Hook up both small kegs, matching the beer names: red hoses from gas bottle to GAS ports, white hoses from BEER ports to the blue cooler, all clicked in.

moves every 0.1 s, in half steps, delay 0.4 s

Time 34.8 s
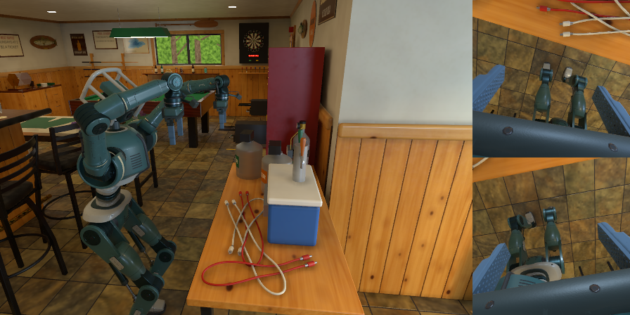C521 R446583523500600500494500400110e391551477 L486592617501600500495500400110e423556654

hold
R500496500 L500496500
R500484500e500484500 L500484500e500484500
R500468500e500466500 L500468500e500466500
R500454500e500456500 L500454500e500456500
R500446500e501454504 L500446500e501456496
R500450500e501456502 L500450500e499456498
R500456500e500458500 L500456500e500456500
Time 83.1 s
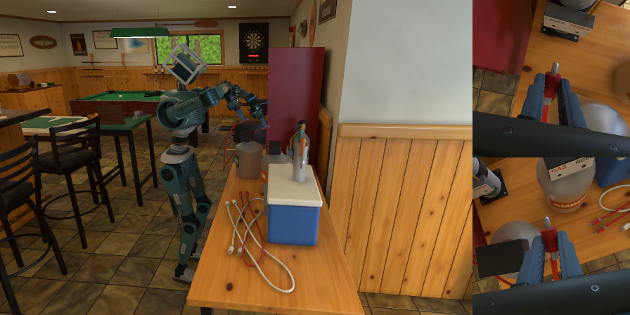C521 R515600670549586486474499403017e473555607 L553625729548588496491500400018e502578801

R451556589502488500500 L539584487499506508500e516538458
R443562579500482498500 L543564488
R440564571500480498500 L545544490
R453566556500482500500 L530522495
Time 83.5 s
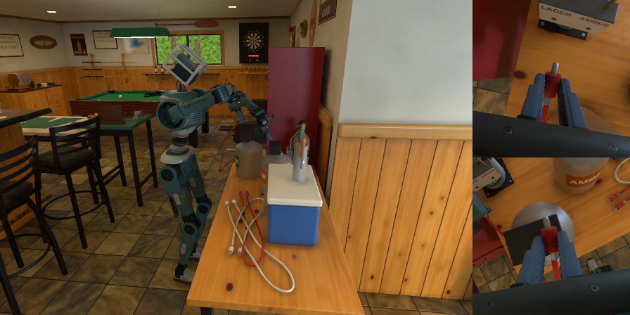C521 R514609696543588481461499408017e484556632 L564653727542591497491501400018e507588794

R469566537500486500500 L512506497
R487564517
R498558504e505524512
R504536500e502512504
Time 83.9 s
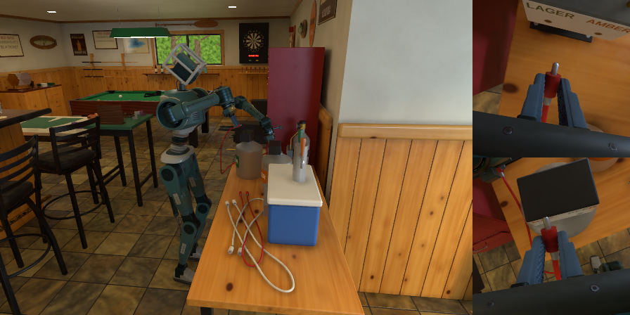C521 R503622714546588486471500404017e487560648 L573667725538592496489500401018e510595785

hold
hold
R500500500
hold
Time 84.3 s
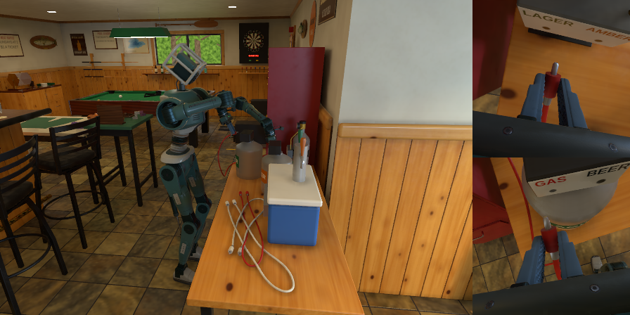C521 R499635719547588489477500403017e489567654 L574668724539592496488500401018e510596784

hold
hold
hold
hold
hold
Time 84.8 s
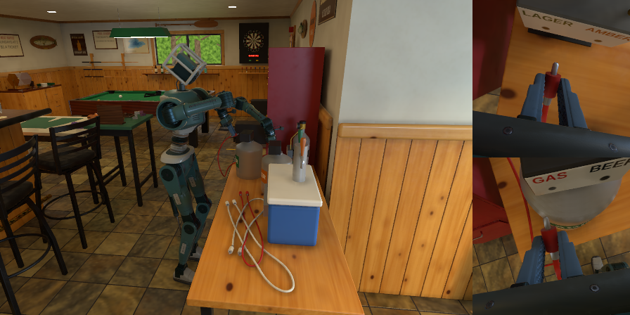C521 R500637719547588489477500403017e489567654 L574668724539592495488500401018e510596785

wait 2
R500500500502500502500 L502500500
R505498494505502514500 L510500505503500508500
R511496489506502526500 L519500510504500518500
R515496487507502532500 L523500510502500524500
R513496487509502531500 L523500512502500524500
R511494487509502531500 L523500512502500522500
R513494489509502529500 L521500510504500520500
R515496491504502520500 L518500504503500512500
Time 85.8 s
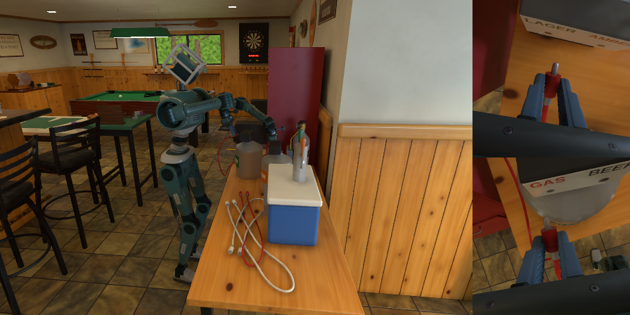C521 R501637718538592491476500403017e490569650 L576668725533594497488501401018e511596782

R515500493 L516498501
R512500497 L514498501
R510500497 L512498499
R510500497 L512500499
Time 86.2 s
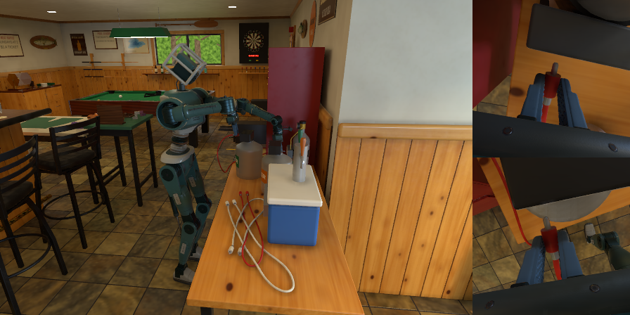C521 R504636715516599496475501403017e490573642 L581668728517599498488500401018e513597773

R510500497 L510500499
L508500497
hold
hold
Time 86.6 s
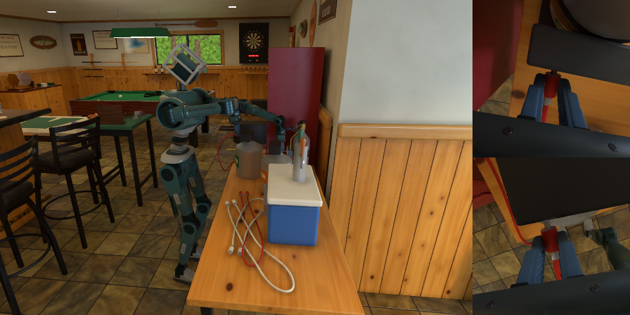C521 R506636714513599496474500403017e490574641 L584668728515599499488501401018e514598768

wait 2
R508500499 L508500497498500500500
R512500497500500496500 L512500497498500502500
R514500497500502496500 L514500497500500502500
R516500495500502496500 L512500497500500502500
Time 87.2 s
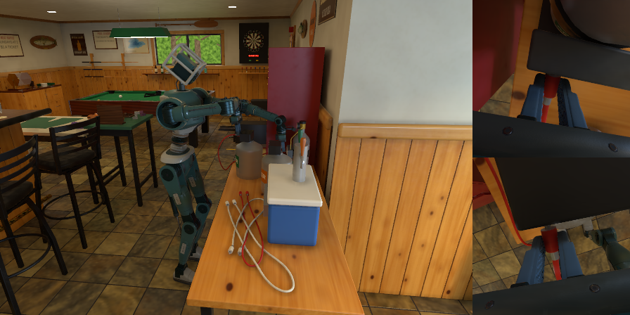C521 R507636714513599496474500403017e490575641 L585668728515599499489501401018e514598766

R514500495500502496500
hold
hold
R504500498 L504500498
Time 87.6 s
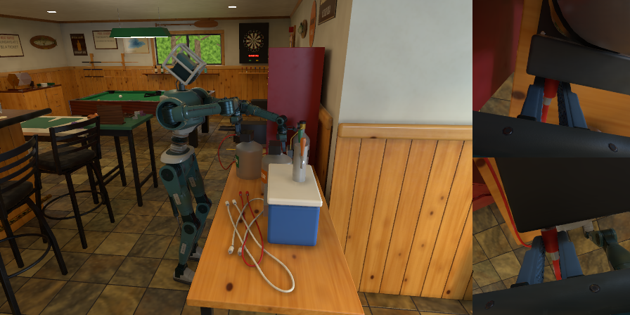C521 R508636713514599496474500404017e490575641 L586668728512599499489501401018e514598763

R500500500500502498510 L500502498500500498510
hold
hold
R498500500
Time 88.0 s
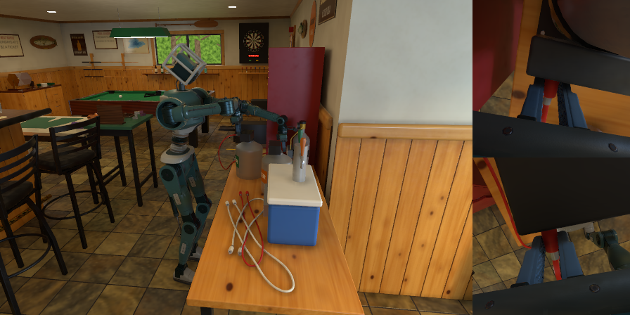C521 R508636713514599496474500404017e490575641 L586668728512599499489500401018e514599762

R498500500500498498500 L500500502500500496500
R500502500497498488500e499486506 L502502502499500486500
R502504500494500476500 L500502502498500474500
R502504500491500471500 L498502500495498466500e492486571
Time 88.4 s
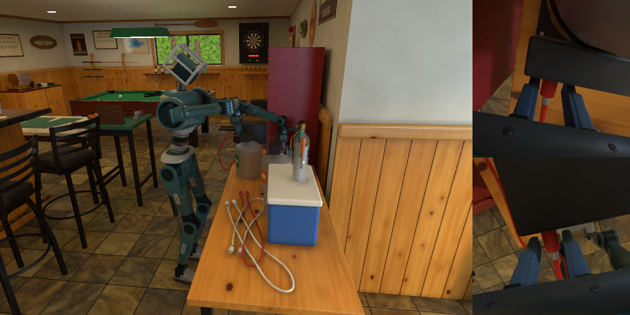C521 R508636713515599496473500404027e490574641 L586668727512599499489500401028e514598763

R502504500491500469500 L498502500495498466500
R502502500491500471500 L498502500497500466500
R502502500494500472500 L498502500497500468500
R500502500494500482500 L498500500496500480500
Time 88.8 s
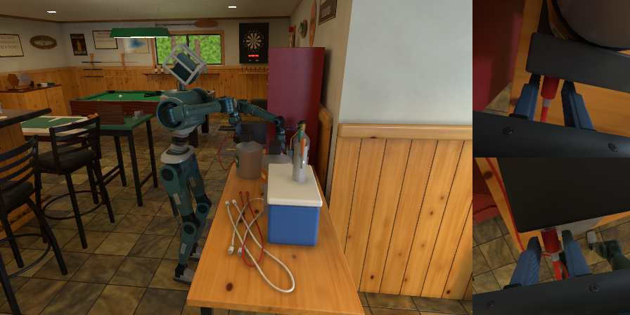C521 R508636713523597494474500404027e490572642 L586668728522598498489501401028e513598770

R500500500 L498500498
hold
hold
hold
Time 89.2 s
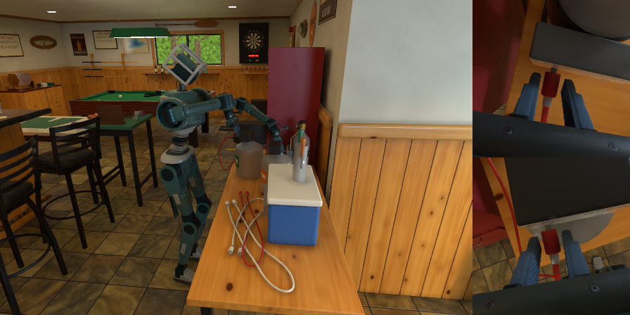C521 R509637713545588488474500403027e490569647 L585669728547588496490501401028e511596781

R498500500500500500473 L500500502500500500473
hold
hold
L500500498
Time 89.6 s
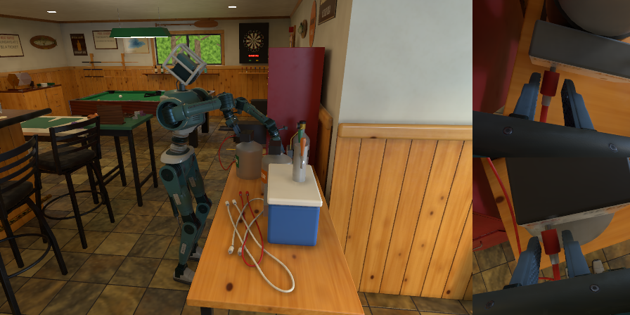C521 R509637713546588487474500403027e489568648 L585669727548588495490500401028e511596783

hold
hold
hold
hold
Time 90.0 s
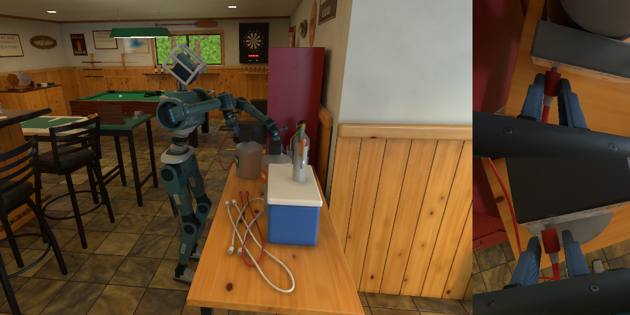C521 R509637713546588487474500403027e489568648 L585669728548588495490500401018e511596783

hold
hold
R498498500502500504500 L498498500501502506500
R496496500503498510500 L498498500501502510500
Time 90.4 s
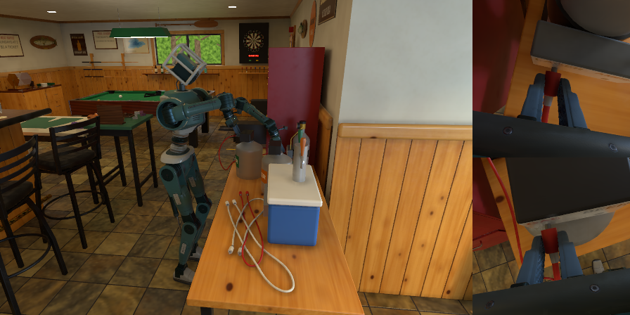C521 R509637713546588487474500403017e489568648 L585669728548588495490500401018e511596783

L498498500501502508500
hold
hold
L508498499
L518498498500500498500
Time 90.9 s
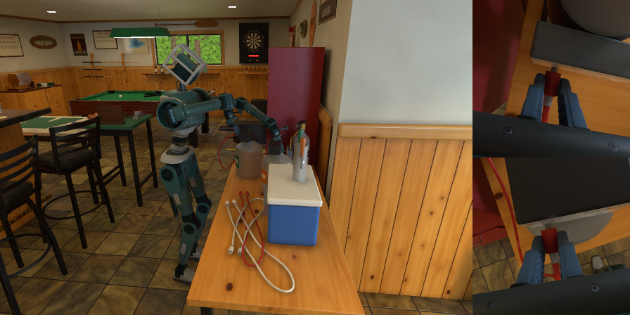C521 R508637713543589489474500403017e490569647 L585669728545589495489500401018e511596782

L528498498500500496500
L534498497499500492500
L534498497
L528500498
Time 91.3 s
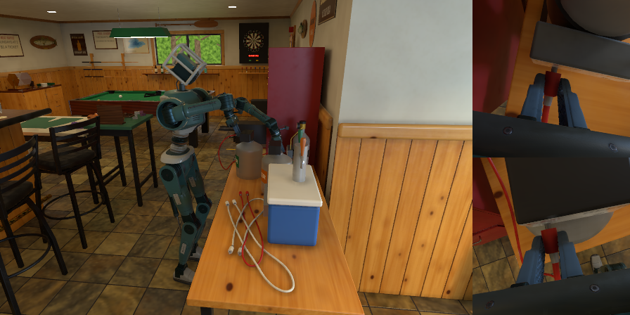C521 R508637713543590489475500403017e490569646 L585669728543590495489500401018e511596781

L516500499497500494500
L504498500498500496500
L502498500498502498500
hold
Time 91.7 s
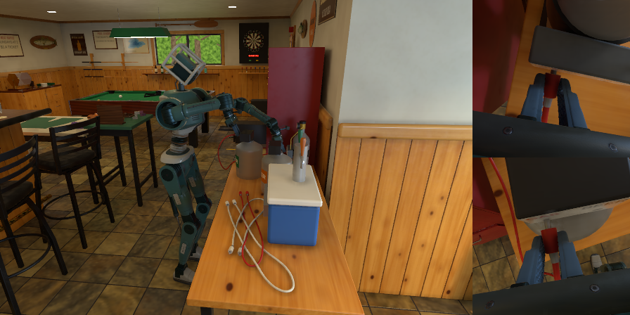C521 R507636713543590489475500403017e489569646 L586668728542590496489501401017e512597779

L504498500500500498500
hold
hold
L502498500501500506500
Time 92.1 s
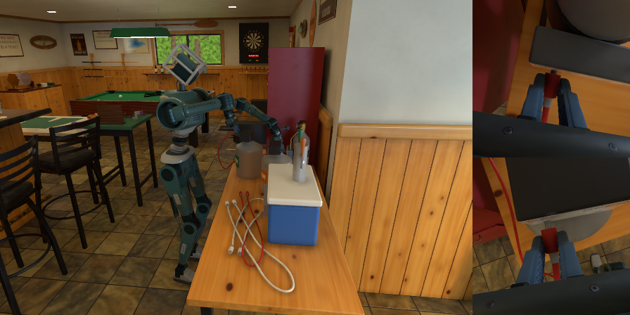C521 R508636713542590489475500403017e490569646 L586668728543590495488500401017e512597781

L500496498501500514500
hold
L502498498500500504500
hold
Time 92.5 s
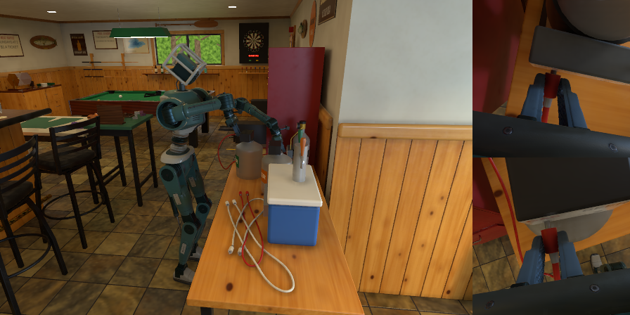C521 R508636713542590489475500403017e490569646 L586668728542590495489500401017e512597780

hold
L510500497
L516500497
L526500496500500496500
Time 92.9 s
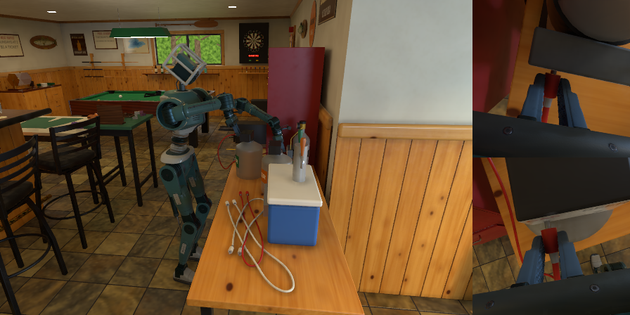C521 R508636713542590489475500403017e490569647 L586668728536593496489500401017e512597778

L534500495e502498480
L532500497497502494500
L524500498
L514500499
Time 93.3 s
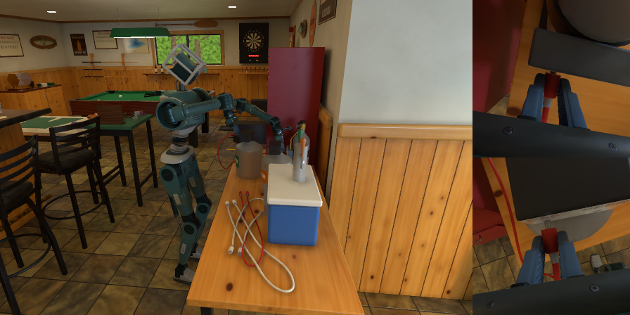C521 R507636713542590489475500403017e490569646 L586668728534594497489501401017e512597777

L502500500500500496500
L500498498
L500498498
hold
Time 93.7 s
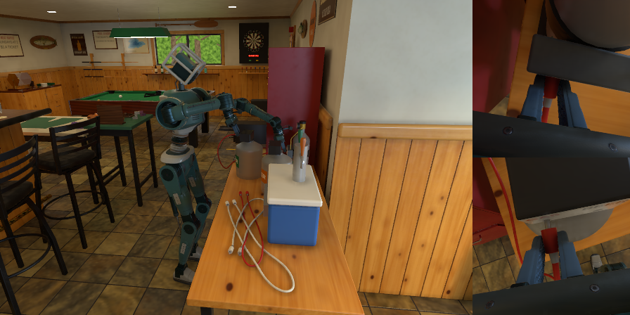C521 R507636713543590489475500403017e490569646 L587668728534594496488500401017e513597775

hold
L500498498498500498516
hold
L500500500500500500500
hold
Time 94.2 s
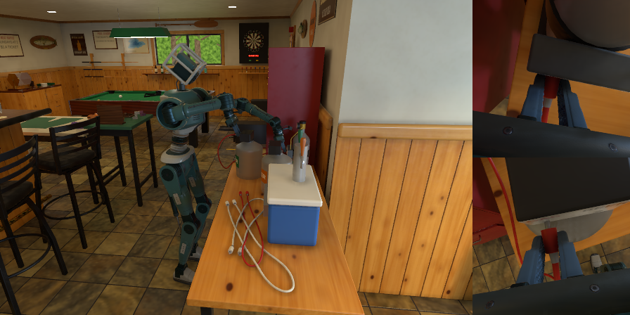C521 R508636713542590489475500403017e490568647 L587668728535593497489501401017e513596776

L496488502
L488458503
L478436498500504500467
L465430487498510504500e496458528
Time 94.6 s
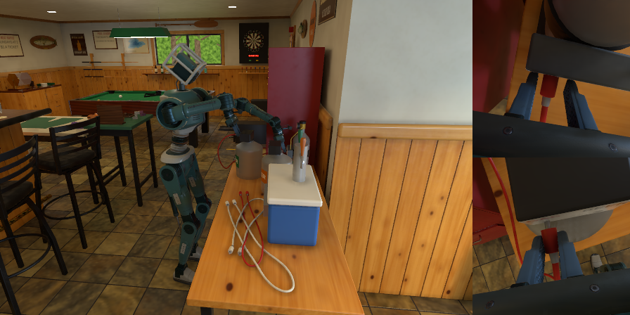C521 R508636713542590489475500403017e490568647 L587668727536593496489500401033e513596776

L449434468499522510500
L431440448497538516500
L418446435498548520500
L414446433498552522500
